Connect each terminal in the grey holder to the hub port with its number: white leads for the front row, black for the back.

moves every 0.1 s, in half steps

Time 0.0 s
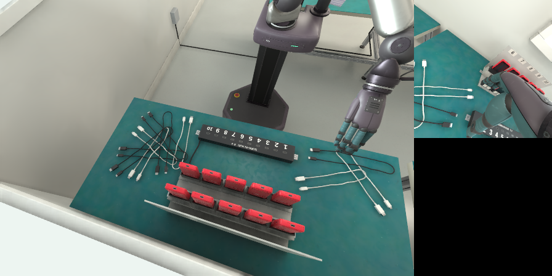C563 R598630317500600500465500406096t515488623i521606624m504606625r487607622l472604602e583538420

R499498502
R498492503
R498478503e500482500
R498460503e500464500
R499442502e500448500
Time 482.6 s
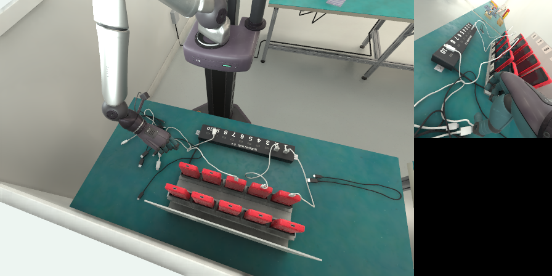C563 R450668329508600497590492458036t515512612i515582613m507544574r490540566l479539560e444546379

hold
R527470520500496500500t502511495i502488495
R555448533500492500500
R594450527501488498500t502509496
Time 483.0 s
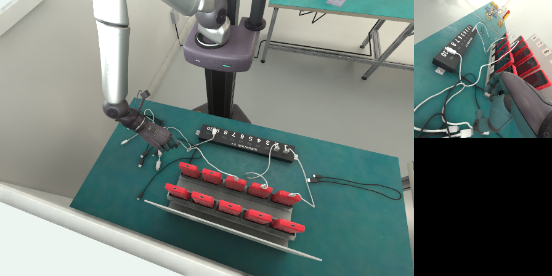C563 R452666330508600497591491459023t517520608i516572609m507544574r490540566l479539560e446543381

R619474511501486498500t501508498i501494499
R629514486503486500500t501507500i501495500e534498470
R626546471503486500500t500502500i500499500
R608580468501486498500t499497499i500496498r500500499l500500499
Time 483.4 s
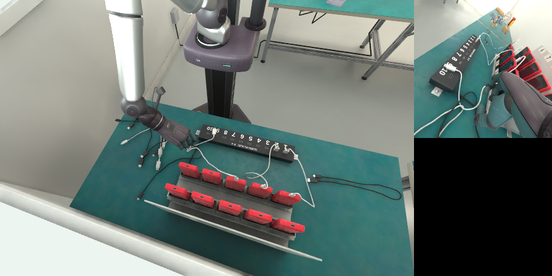C563 R470665330508600499593492465012t518528607i517567608m507544574r490540566l479539560e453540378

R586598471501488498500t500499500i500498500r500500499
R554582480t500502500r499500500
Rr500500501
Rt500503499i501496499r500500499
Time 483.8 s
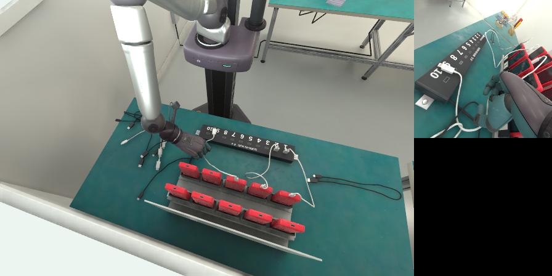C563 R481677326509600500595491470011t517528607i517565608m507544574r490540566l478539559e452549369

Rt500501500i500499500r501500500l501500501
Ri500501500
Rr500500501
R500500503i500501500
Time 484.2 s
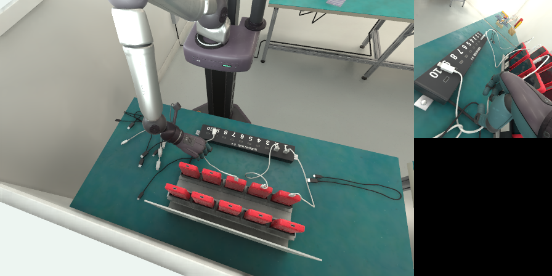C563 R481678326509600500595491470010t517529607i518565608m507544574r491540566l479539560e452550369

hold
hold
R502518497
R506536492497498500500
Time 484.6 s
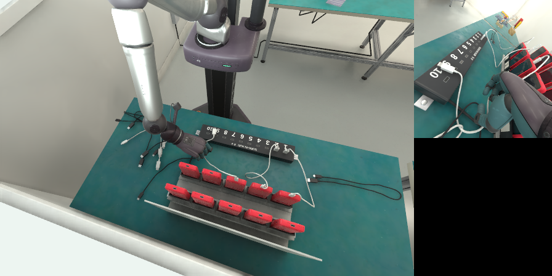C563 R481678326509600500595491470010t517529607i518565608m507544574r490540566l479539560e452550368

R508552489e485548477
R508556489e482550477
R506548495e484546481
R502540497e488536486
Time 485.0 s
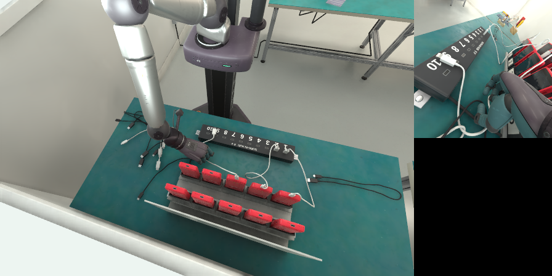C563 R483686324509600499595491471010t517529607i518565608m507544574r490540566l479539560e450557365

R500526500m499499501
hold
Rt500505500i500495500
hold
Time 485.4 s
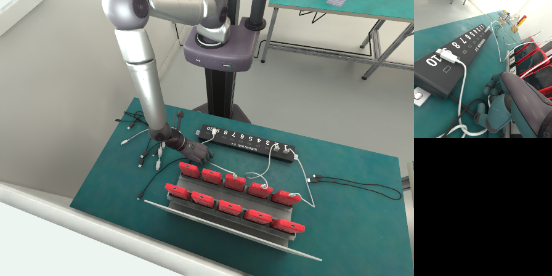C563 R482688324508600499595492471009t518530606i518564608m506543575r490540566l479539560e450559364

Ri501495500
R503512502i501495500
Ri501495500
Rt499500500i500495500
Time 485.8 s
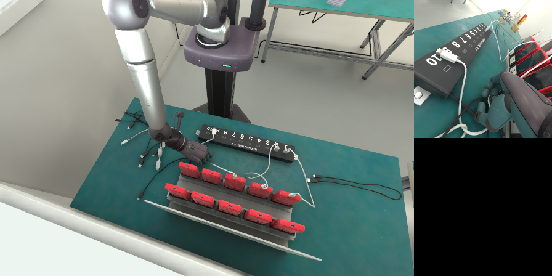C563 R482688324507600499595493471003t518532606i519557608m506543575r490540566l479539560e450559364

Rt499498500i500495500
Rt500499500i501495499
Ri501495499
Ri501495499
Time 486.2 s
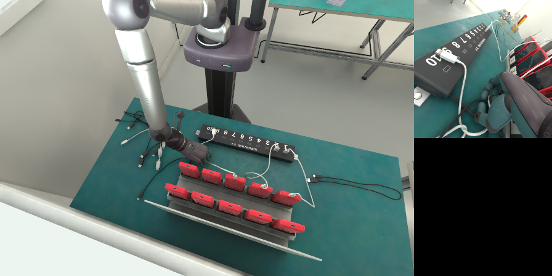C563 R483688324507600499595493471001t518531606i520552608m506543574r490540566l479539560e450559364

Ri500496499
Rt500503500i500498499m501501499r500500499l500500499
Rt500507498i500496497m501500497r500500497l500500497
Rt501511496i502493495m500500497
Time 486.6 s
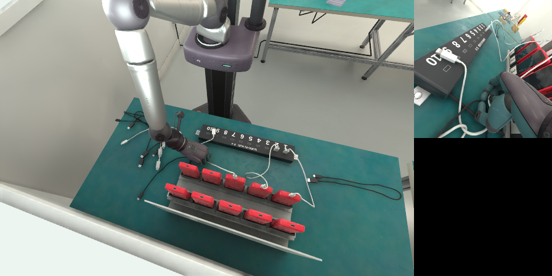C563 R482688324507600499595493471000t518534606i520549607m507544573r490540565l479539559e450559364

Rt501510496i502492495m500500497r500500497l501500497
Rt501510496i502491494m500500497r500500497l501500497
Rm500500497r500500497
Rm500500497r500500497l500500498
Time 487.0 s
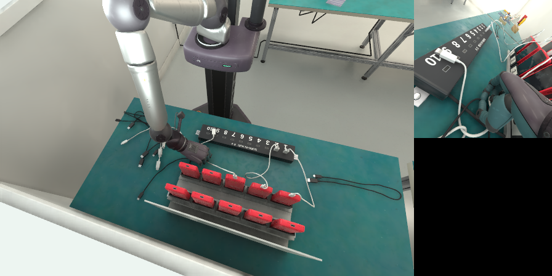C563 R483689323508600499596492471000t518536606i520548607m507544570r490540561l479539555e450559364

Rm500500497r500500497l500500498
Rt501509496m500500497l500500498
Rm500500497r500501498l500501498
R500482510m500500497
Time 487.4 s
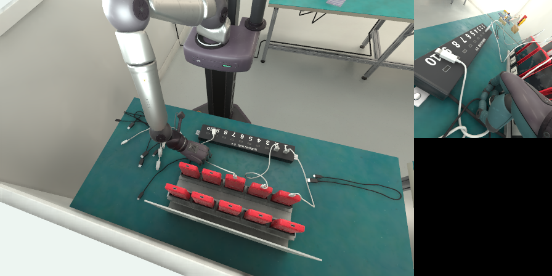C563 R483689323508600499595492471000t518537606i520549607m507544566r491540558l479540553e450559364

R504452518i502490494m500500497l500501499
R508420523m500501498r499501499l500501499
R511400526t501510495e523414547
R511394526i502491493r499501499l500501499
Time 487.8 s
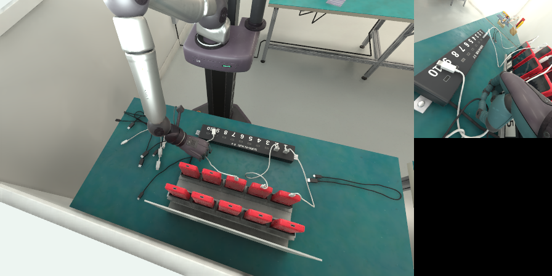C563 R484680326509600499595491471000t518536606i520548607m507545563r490541557l478541551e452551368

R509394522r500502499
R507392520
R506392519
R506392519
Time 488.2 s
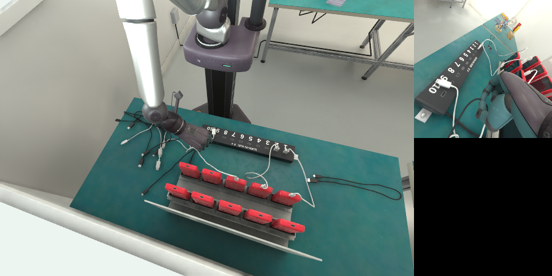C563 R485664329509600498595491471000t518536606i520548607m507545563r490543556l478542551e458538376

R506392519e547428564
R506392519e547432567
R506392519e546436569
R503414517
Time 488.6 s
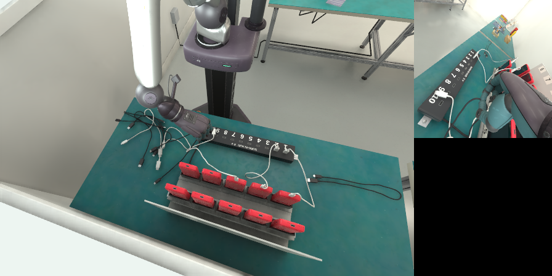C563 R486648331509600498595491471000t518536606i520548607m507545563r490543556l478542551e465527386

R502444511
hold
hold
hold
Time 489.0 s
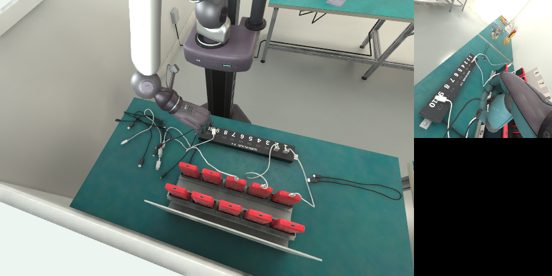C563 R486641332509600499595491471000t518536606i520548607m507545563r490543556l478542551e468523390

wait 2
R500500503
hold
R499500504
hold
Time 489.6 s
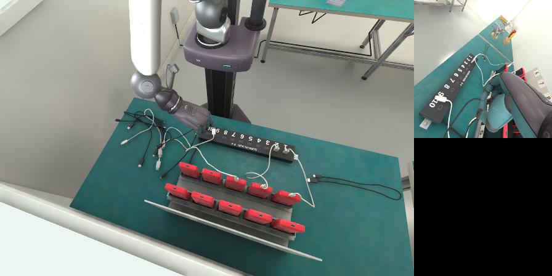C563 R486641333509600499595491471000t518536606i520548607m507545563r490543556l478542551e468523390

hold
hold
hold
R498466503
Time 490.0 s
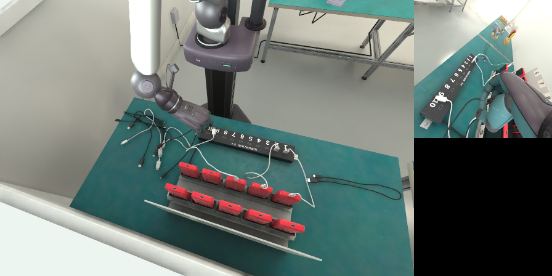C563 R486641333509600499595491471000t518536606i520548607m507545563r490543556l478542551e468523391

R497434508
R496404509
R494392511
R496388509
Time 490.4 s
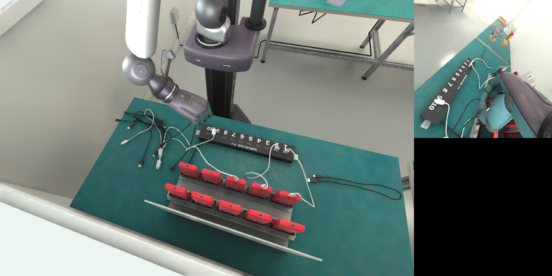C563 R485628334509600498595491471000t518536606i520548607m507545563r490543556l478542551e473518397

R496388509
R496388509
R494386511
R494386511
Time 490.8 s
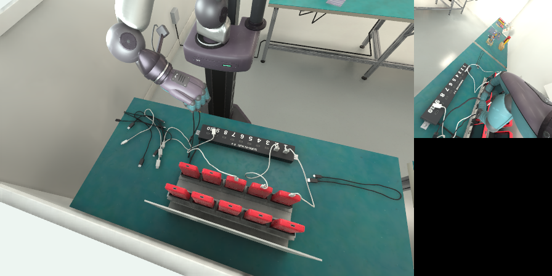C563 R485611335509600498595491471000t518536606i520548607m507545563r490543556l478542551e480514406

R494392511
R496420509
R498452506
hold
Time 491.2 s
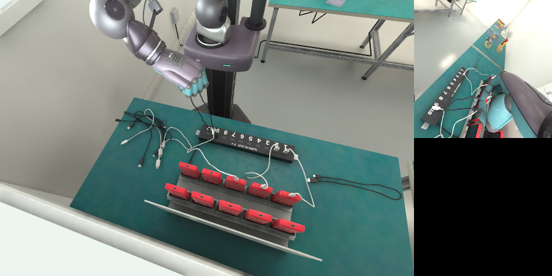C563 R484599336509600499595491471000t518536606i520548607m507545563r490543556l478542551e485512412

hold
hold
hold
hold
